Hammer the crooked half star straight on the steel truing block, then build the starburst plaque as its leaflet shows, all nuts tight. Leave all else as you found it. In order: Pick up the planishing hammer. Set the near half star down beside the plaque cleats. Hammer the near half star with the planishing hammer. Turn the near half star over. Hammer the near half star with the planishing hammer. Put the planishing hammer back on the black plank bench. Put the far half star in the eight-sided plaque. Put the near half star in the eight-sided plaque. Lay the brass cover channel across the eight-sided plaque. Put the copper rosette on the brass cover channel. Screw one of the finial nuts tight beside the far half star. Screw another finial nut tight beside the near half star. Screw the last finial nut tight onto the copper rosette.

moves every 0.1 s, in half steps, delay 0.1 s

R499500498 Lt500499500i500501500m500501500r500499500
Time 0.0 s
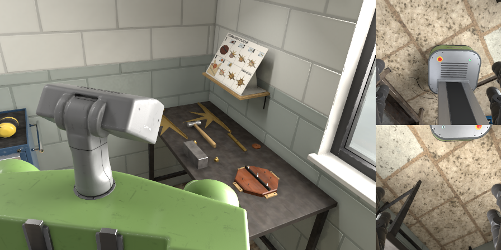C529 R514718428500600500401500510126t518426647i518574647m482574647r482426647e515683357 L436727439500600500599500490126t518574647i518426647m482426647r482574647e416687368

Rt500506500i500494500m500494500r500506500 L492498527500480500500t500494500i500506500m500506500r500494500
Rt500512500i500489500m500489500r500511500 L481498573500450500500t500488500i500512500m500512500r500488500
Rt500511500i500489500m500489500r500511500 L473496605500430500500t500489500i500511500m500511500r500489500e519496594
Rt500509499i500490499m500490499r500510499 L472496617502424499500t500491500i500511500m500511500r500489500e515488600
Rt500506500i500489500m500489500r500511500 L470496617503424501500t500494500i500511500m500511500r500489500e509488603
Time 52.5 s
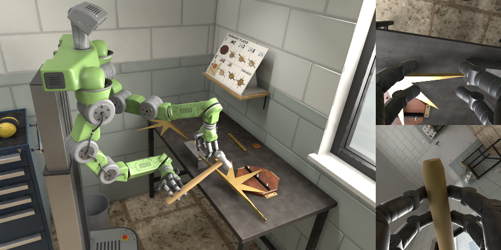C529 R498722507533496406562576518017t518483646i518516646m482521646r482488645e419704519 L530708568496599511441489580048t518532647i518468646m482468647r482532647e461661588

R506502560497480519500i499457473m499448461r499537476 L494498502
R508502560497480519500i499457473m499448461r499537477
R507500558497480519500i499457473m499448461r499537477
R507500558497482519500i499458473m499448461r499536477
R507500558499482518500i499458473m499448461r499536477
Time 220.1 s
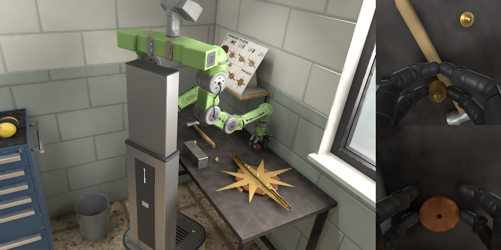C529 R621755659501600498411500455046t519469647i518531647m482535646r482466646e558691614 L534731682500600500400500504000t518507642i518496641m482483646r482516646e466696658

Rt500505499i500494499m500493499r500507499 Lt500498499i500504498m500520491r500479491
Rt500509498i500488498m500488498r500512498 Lt500504502i500494503m500510496r500489496
R497502497t500498500i500501500m500496500r500503500 Lt500509503i500488505m500504499r500495499
R497498497m500496501
R497496497r500503500 Lt500498499i500502499m500514495r500487495
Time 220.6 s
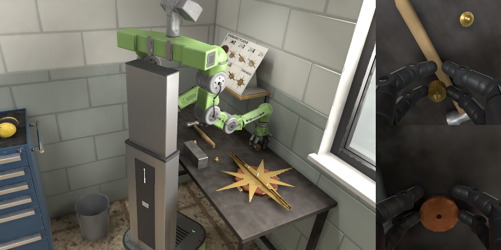C529 R621755659501600498411500455037t519473646i518526646m482533646r482468646e558692614 L534731682500600500400500504009t518513644i518488644m482481647r482517647e466696658

R497494497m500495500r500504500 Lt500486494i500518491m500526488r500475488
R497490499m500495499 Lt500481491i500526486m500533483r500468482
R497490499m500495499r500505500 Lt500487494i500518490m500532484r500468483
R497492499 Lt500494497i500509495m500525488r500475488
Rm500501500r500501500 Lt500501500i500500501m500516494r500484494
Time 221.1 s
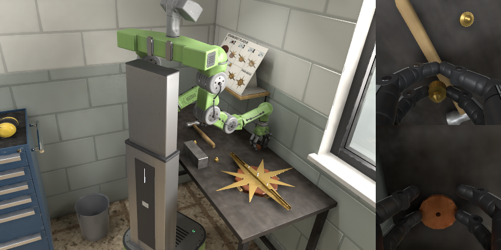C529 R620754659501600498411500455044t519470647i518530646m482529647r482470647e557691614 L534731682500600500400500504000t518506642i518496641m482482646r482516646e466696658

R498496501r500499500 Lt500508503i500490504m500506498r500495498
Rm500502500r500498500 Lt500509503i500489504m500504499r500496499
Lt500504502i500494502m500507498r500493498
Lt500492497i500511495m500520492r500480492
Lt500482492i500524488m500531485r500469485
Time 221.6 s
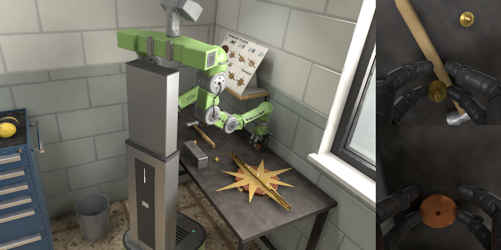C529 R620753659501600498411500455044t519470647i518530646m482530646r482470647e557691614 L534731682500600500400500504011t518514645i518487644m482482646r482517647e466696658

Lt500484492i500522488m500532484r500468483
R498498501 Lt500490495i500513493m500530485r500470485
Lt500497499i500504499m500520492r500479491
Lt500504501i500494502m500511496r500489496
Lt500509503i500488505m500504499r500496499
R499498498500502500500 Li500490504
R499492498500510500500 Lt500499500i500502499m500513495r500486495
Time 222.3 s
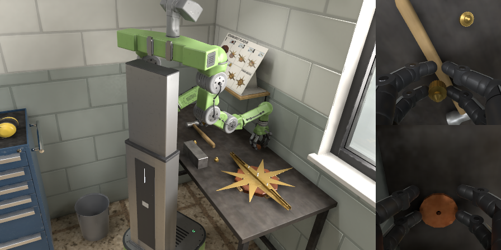C529 R620753659501600498411500455044t519470647i518530646m482530646r482470647e558691614 L534731682500600500400500504009t518513644i518488644m482481647r482518647e466696658

R500486500502520499500 Lt500487494i500518491m500525489r500475488
R500486500502542499500 Lt500481491i500525486m500532484r500468483
R500492500502564499500 Lt500487493i500518490
R501494502500578500500 Lt500494497i500509496m500525488r500475488
R501496502500580500500 Lt500501500i500499501m500516494r500484494
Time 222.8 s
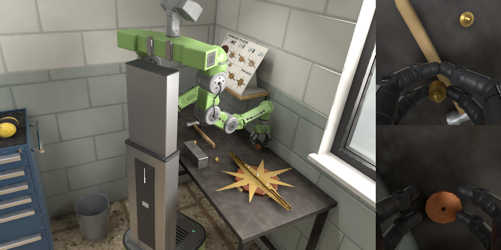C529 R621751659501600499400500490045t519469647i518530646m482530646r482470647e558691614 L534731682500600500400500504000t518506642i518496640m482483646r482516646e466696658

R503496501502582499500 Lt500508503i500490504m500505498r500494498
R500498500502582499500 Lt500508503i500489504m500504499r500496499
R503496501502582499500 Lt500504502i500494503m500507498r500493498
R503496501502580499500 Lt500492497i500511495m500520492r500480492
R500498500500580500500 Lt500482492i500524488m500531485r500469485
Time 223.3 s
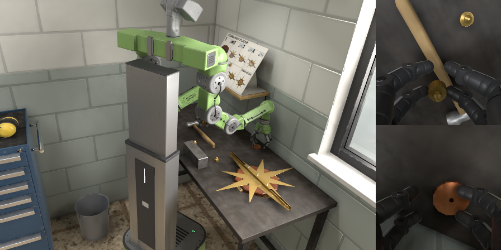C529 R622751660500600499420500560045t519469647i518530646m482530646r482470647e559693615 L534731682500600500400500504011t518514645i518487645m482481646r482517647e466696658

R500496500500580500500 Lt500484492i500523488m500532484r500468483
R501496502502556499500 Lt500490495i500513493m500530485r500470485
Lt500497498i500504498m500521491r500480491
Lt500504501i500494502m500511496r500489496
Lt500509503i500488505m500504499r500496499
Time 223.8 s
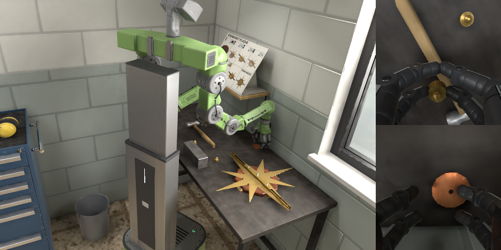C529 R622751660500600500456500590045t519469647i518530646m482530646r482470647e560694615 L534731682500600500400500504000t518507642i518496641m482482646r482516646e466696658

R497498499500500500500
Rt500496501i500505501m500505501r500496501 Lt500504501i500494502r500495498
Rt500484504i500517504m500516503r500483503 Lt500500501
Rt500472503i500529503m500532502r500468502 Li500501500
Rt500466499i500531499m500534499r500466499 Lt500499500
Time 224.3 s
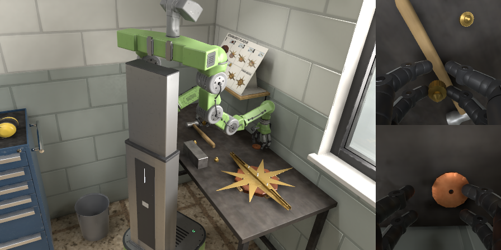C529 R622750660500600500456500590067t519458650i518542649m482541649r482459649e560694615 L534731682500600500400500504014t518515645i518485645m482481647r482517647e466696658

Rt500474497i500526497m500523498
Ri500516497m500514497r500486497 Lt500499500
Rt500496499i500508498
Rt500498499m500504499 Lt500499500
Li500501500
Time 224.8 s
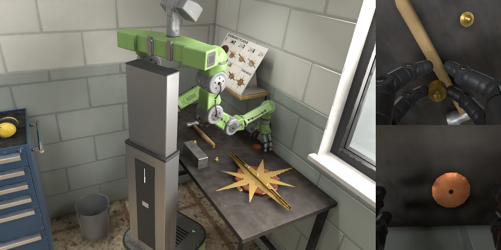C529 R622750660500600500456500590126t519427647i518573647m482573647r482427647e560694615 L534731682500600500400500504012t519513645i518486645m482481647r482517647e466696658

Rt500505499i500497500m500497500r500503500 Lt500496499i500506498m500510497r500490497
R496500502t500512500i500491500m500490500r500509500 Lt500489496i500515494m500521492r500480492
R495500504t500512500i500488500m500488500r500511500 Lt500483492i500524487m500531485r500470485
R495500504t500509500i500489500m500489500r500510500 Lt500486492i500520488m500532483r500468483
R495500504t500506500i500489500m500489500r500510500 Lt500491495i500513493m500527487r500473487
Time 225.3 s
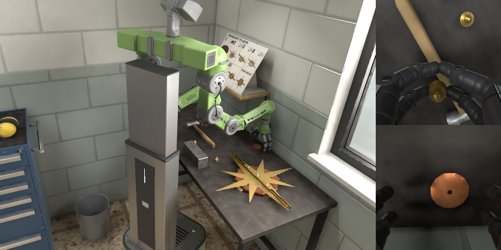C529 R622751660500600500456500590108t519439647i518563647m482562647r482437647e560694615 L534731682500600500400500504000t519506643i518495642m482483646r482516646e466696658

R495502504t500504500i500489500m500489500r500510500 Lt500499499i500503499m500517493r500482493
R496502506t500504500i500489500m500489500r500510500 Lt500506502i500493503m500507498r500492498
R496500506t500506500i500489499m500489498r500510500 Lt500508503i500489504m500504499r500495499
R495500504t500507500i500489494m500489494r500511497 Lt500506502i500491503r500495498
R495502504t500508499i500495498m500495497r500510493 Lt500495497i500507496m500517493r500482492
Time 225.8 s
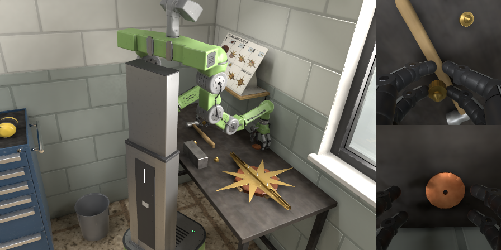C529 R622751662500600500456500590082t519448647i518545646m482545646r482452647e560694616 L534731682500600500400500504009t519513645i518488645m482481647r482517647e466696658

R495502504t500508498i500496496m500497496r500505496 Lt500484492i500522488m500529486r500471485
R495500504t500509494r500502497 Lt500483491i500524487m500532483r500468483
R495500504t500499501i500495498m500495498r500504499 Lt500489495i500516492m500532484
R495500504t500504502i500491497m500491498r500509497 Lt500496498i500506497m500523490r500478490
R495502504t500503499i500499500m500499500r500501500 Lt500503501i500496502m500513496r500487496
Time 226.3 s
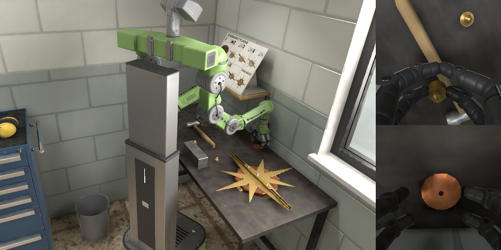C529 R621752663500600500456500590065t519458644i518539641m482539641r482461641e560694616 L534731682500600500400500504000t518506642i518496641m482482646r482516646e466696658

R495502504t500508497i500497500m500496500r500503500 Lt500509503i500488505m500504499r500496499
R495500504t500509496i500493499m500493498r500507499 Li500489504
Rt500499497i500504500m500505500r500496500 Lt500501500i500499500m500511496r500489496
Ri500507500 Lt500488495i500516493m500524490r500477490
Lt500481491i500526486m500533483r500468483
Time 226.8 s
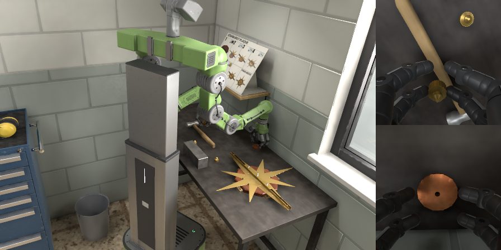C529 R620753664500600500456500590054t519464641i518534640m482534640r482466640e559694617 L534731682500600500400500504009t518513644i518488644m482482646r482517647e466696658

Li500520489m500532484
Lt500493496i500511494m500527487r500473486
Rr500499500 Lt500499500i500501500m500517493r500482493
Lt500507503i500492504m500507498r500492498
Lt500509503i500489504m500504499r500496499
Lt500507502
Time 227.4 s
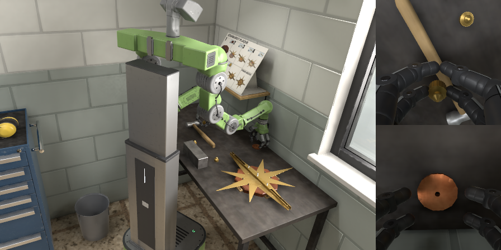C529 R620753664500600500456500590062t519461641i518539640m482540640r482461641e559694617 L534731682500600500400500504003t518510644i518492643m482482647r482517647e466696658

Lt500494497i500507496m500518493r500482492
Lt500483492i500522489m500529486r500471485
Lt500482491i500524487m500532483r500468483
Lt500489495i500516492
Lt500490495i500514492m500531484
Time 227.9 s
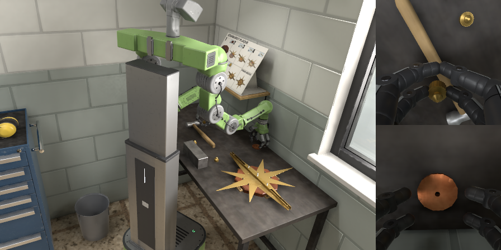C529 R620753664500600500456500590062t519461641i518539640m482540640r482461641e559694617 L534731682500600500400500504000t518506641i518496640m482482646r482516646e466696658

Lt500495498i500508496m500525489r500475489
Lt500502500i500499500m500516494r500484494
Lt500509503i500489504m500505498r500494498
Lt500509503i500488505m500504499r500495499
Lt500502501i500496502m500510497r500490497
Lt500490496i500514494m500522491r500478491
Lt500481491i500526486m500533484r500468483
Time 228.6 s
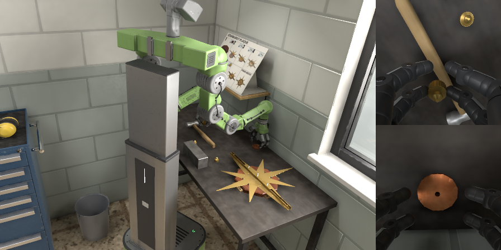C529 R620753664500600500456500590062t519461641i518539640m482540640r482461641e559694617 L534731682500600500400500504013t518515645i518486645m482481646r482517647e466696658

Lt500485493i500521488
Lt500492496i500511494m500528486r500472486
Lt500499499i500502499m500519492r500481492
Lt500506502i500492503m500509497r500491497
Lt500509504i500488505m500504499r500496499
Lt500505503i500492504m500507498r500493498
Lt500493497i500509496m500520492r500480491
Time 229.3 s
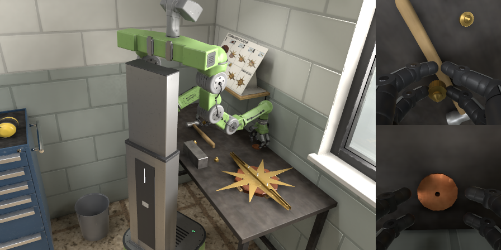C529 R620753664500600500456500590062t519461641i518539640m482540640r482461641e559694617 L534731682500600500400500504007t518512644i518489643m482481646r482517647e466696658

Lt500483491i500524487m500531485r500469484
Lt500484491i500523487m500532483r500468483
Lt500491495i500513493m500530485r500470485
Lt500498499i500504498m500521491r500480491
Lt500505502i500494503m500511496r500489496
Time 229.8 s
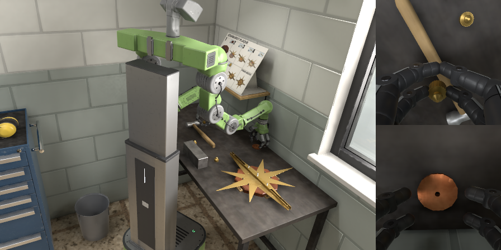C529 R620753664500600500456500590062t519461641i518539640m482540640r482461641e559694617 L534731682500600500400500504000t518507641i518496640m482482646r482516646e466696658

Lt500509504i500488505m500504499r500496499
hold
Lt500498499i500502499m500514495r500486495
Lt500486494i500519491m500526489r500474488
Lt500482491i500526486m500532483r500468483
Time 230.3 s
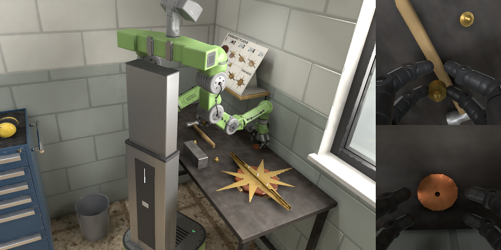C529 R620753664500600500456500590062t519461641i518539640m482540640r482461641e559694617 L534731682500600500400500504007t518512644i518489643m482482646r482517646e466696658

Lt500487494i500518490
Lt500494497i500509496m500525488r500475488
Lt500501501i500499501m500515495r500484494
Lt500508503i500490504m500505498r500494498
Lt500508503i500489504m500504499r500496499
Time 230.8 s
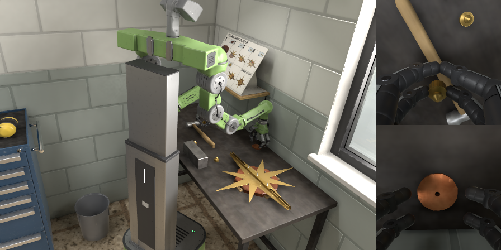C529 R620753664500600500456500590062t519461641i518539640m482540640r482461641e559694617 L534731682500600500400500504000t518508643i518494642m482482646r482517646e466696658

Lt500504501i500494502m500508497r500493497
Lt500492496i500511495m500520492r500480492
Lt500482492i500524488m500531485r500469485
Lt500484492i500522488m500532484r500468483
Lt500491496i500513493m500530486r500471485
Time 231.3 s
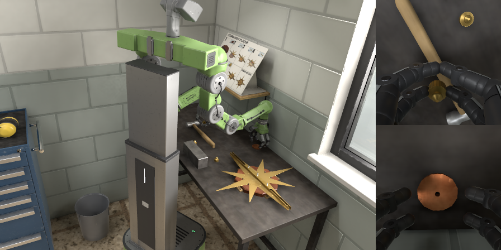C529 R620753664500600500456500590062t519461641i518539640m482540640r482461641e559694617 L534731682500600500400500504000t518506642i518496641m482482646r482516646e466696658

Lt500498499i500504498m500521491r500480491
Lt500505502i500495503m500511497r500490497
Lt500509503i500488505m500504499r500496499
Li500490504m500505499
Ri500500499m500499499r500500499 Lt500498499i500502499m500514495r500486495
R496500500t500504494i500495493m500495493r500505493 Lt500486494i500518491m500526488r500475488
R495502498t500505493m500495493 Lt500481491i500525486m500533483r500468483
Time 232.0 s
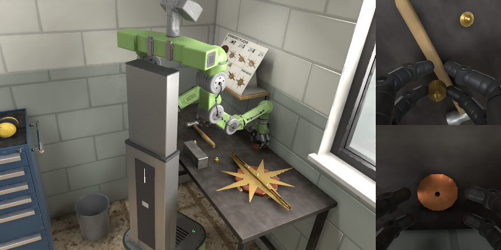C529 R620753664500600500456500590061t519461640i518539640m482539639r482461640e559694617 L534731682500600500400500504006t518512644i518489644m482482647r482517647e466696658

R492504497i500495493m500495493r500504493 Lt500487494i500518490m500532484
R491506495i500497496m500497496r500503496 Lt500496498i500507497m500523490r500478490
R491506495t500501498 Lt500503501i500497501m500513495r500487495
R493504494t500502498r500501499 Lt500509504i500489505m500504499r500496499
R494502496t500502501i500498499m500498499r500502499 Lt500508503i500490504
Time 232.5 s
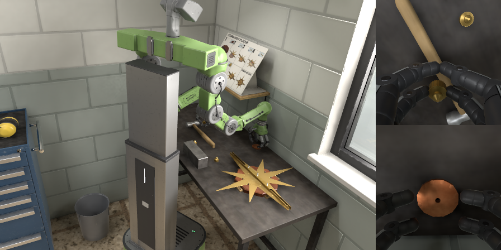C529 R619754663500600500456500590049t519466633i518532631m482532631r482468631e558695616 L534731682500600500400500504000t518508643i518494642m482482646r482517646e466696658

Rt500502502i500494498m500494498r500506498 Lt500501500i500499500m500511496r500489496
Rt500501498i500501500m500501500r500499500 Lt500488495i500516493m500523490r500476490
Rt500500497 Lt500481491i500525486m500532483r500467483
Lt500486493i500520489m500532484r500468483
Rr500499500 Lt500491495i500513493m500530486r500471485
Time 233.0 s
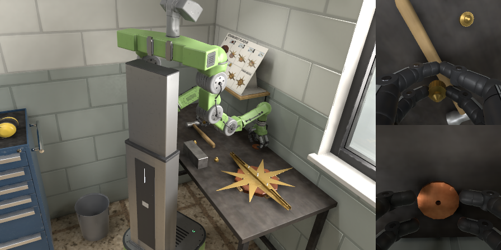C529 R619755663500600500456500590047t519468631i518531631m482531630r482469631e558696616 L534731682500600500400500504000t518506642i518496641m482482646r482516646e466696658

Lt500498499i500504498m500521492r500480491
Lt500505501i500495502m500511496r500489496
Lt500509503i500488505m500504499r500496499
Li500490504m500505499
Lt500504502r500495498
Lt500492497i500511495m500518493r500482492
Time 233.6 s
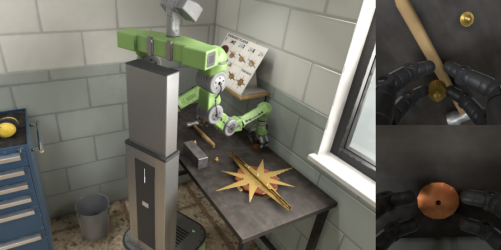C529 R619755663500600500456500590048t519468631i518532631m482532631r482468631e558696616 L534731682500600500400500504012t518514645i518486645m482481647r482517647e466696658

Lt500483492i500523488m500529486r500471485
Lt500482491i500525487m500533483r500468483
Lt500490495i500515492m500531484r500470484
Lt500497499i500505498m500522491r500479491
Lt500504502i500495503m500512496r500489496
Lt500509503i500488505m500504499r500496499
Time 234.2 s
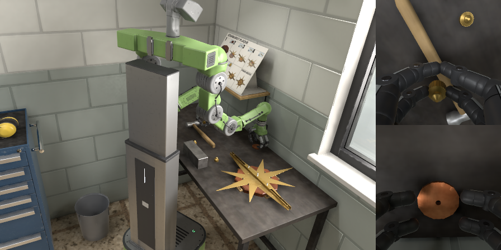C529 R619755663500600500456500590048t519468631i518532631m482532631r482468631e558696616 L534731682500600500400500504000t518507642i518495641m482482646r482516646e466696658

hold
Lt500501500i500498500m500510496r500490496
R497502499 Lt500488496i500515493m500523491r500478491
R497506499 Lt500481491i500526486m500533483r500468483
R497510499 Li500521489m500532484
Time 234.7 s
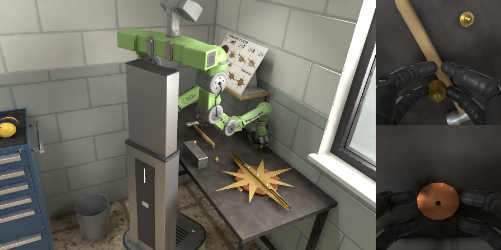C529 R619755663500600500456500590048t519468631i518532631m482532631r482468631e558696616 L534731682500600500400500504004t518510643i518491643m482482646r482517646e466696658

R497510499 Lt500492496i500512494m500528487r500472487
R497510499 Lt500499499i500502499m500519492r500481492
R497508499 Lt500506502i500492503m500509497r500491497
R497508499 Lt500509503i500488505m500504499r500496499
R497508499 Lt500507503i500490504
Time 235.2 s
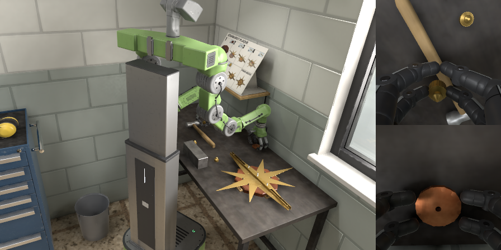C529 R618758663500600500456500590048t519468631i518532631m482532631r482468631e557696615 L534731682500600500400500504002t518510643i518492642m482482646r482517646e466696658

R497510499 Lt500495499i500506498m500516494r500484494
R500508500 Lt500484493i500521489m500528487r500472487
R497498499 Lt500482491i500525486m500532483r500468483
Lt500489494i500516491m500532484
Li500514492
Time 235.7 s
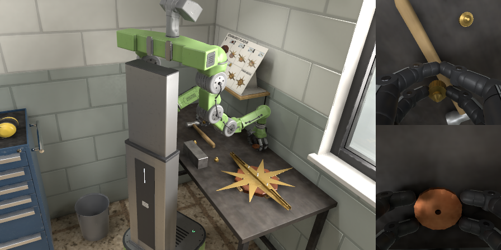C529 R618759663500600500456500590047t519468631i518532631m482532630r482468630e558697615 L534731682500600500400500504000t518506642i518496640m482482646r482516646e466696658

Lt500491494m500531484
Li500513492
hold
Lt500494496i500510494m500529486r500471485
Lt500500499i500501500m500520492r500480492
Lt500507503i500491504m500510497r500490497
Lt500510504i500486506m500504499r500496499
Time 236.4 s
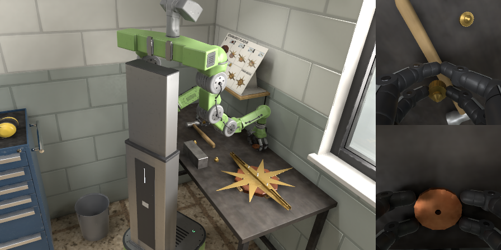C529 R618759663500600500456500590048t519468631i518532631m482532631r482468630e557697615 L534731682500600500400500504000t518508642i518495641m482482646r482516646e466696658

Lt500506503i500491504m500507498r500493498
Lt500493497i500509496m500520492r500480492
Lt500482492i500524487m500531485r500469484
Lt500483492i500523487m500532484r500468483
Lt500491496i500513493m500530485r500470484
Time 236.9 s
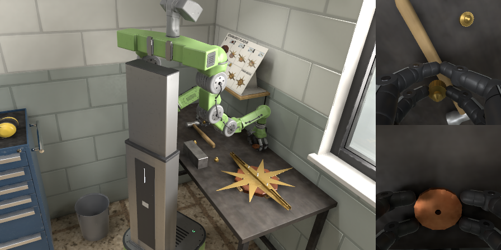C529 R618759663500600500456500590048t519468631i518532631m482532631r482468630e557697615 L534731682500600500400500504000t518507641i518496640m482482646r482516646e466696658

Lt500498499i500503499m500521491r500479491
Lt500505502i500493503m500511496r500489496
Lt500509504i500488505m500504499r500496499
Lt500506502i500491503m500507497r500493497
Rt500502500i500498500m500498500r500502500 Lt500494497i500508496m500520492r500480491
R499500498t500504500i500495500m500495500r500505500 Lt500483492i500523488m500531485r500469484
